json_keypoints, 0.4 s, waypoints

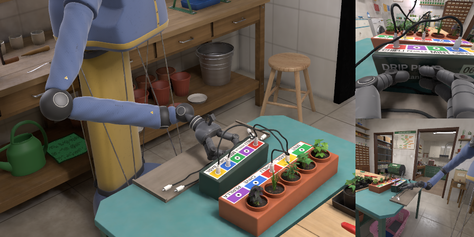R 760 -375 828, 91 -20 -37, -22 -98 0, 21, tips 0 -23 158, 15 19 157, -15 21 160. Base. Camera 1501 -1843 1878, -49 73 -47, 85 52 -7
{"arm": {"points": [650.9, -350.3, 872.3, 764.1, -354.9, 827.8, 755.1, -394.7, 827.8], "thumb": [0.0, -23.4, 157.5], "index": [15.2, 18.7, 156.5], "middle": [-15.2, 21.1, 160.0]}, "base": [0.0, 0.0, 0.000]}

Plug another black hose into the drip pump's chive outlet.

{"arm": {"points": [665.2, -354.6, 871.1, 777.7, -363.3, 826.8, 770.0, -396.7, 827.0], "thumb": [0.0, -18.4, 156.5], "index": [15.2, 19.2, 159.2], "middle": [-15.2, 17.0, 158.8]}, "base": [0.2, -0.1, 0.000]}
